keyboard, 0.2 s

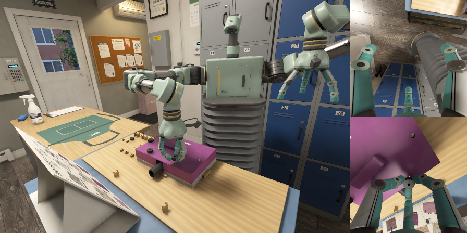R -26 338 511, -1 100 0, -34 -1 -94, 19, tips 0 -17 146, 15 9 146, -16 9 146. L 451 158 569, 0 100 0, -100 0 4, 142, tips 0 82 147, 71 -41 147, -71 -41 147. Base. Camera 445, -2 34 94, 100 7 0

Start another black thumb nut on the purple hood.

R> f4 x15 middle 1 -1 -2
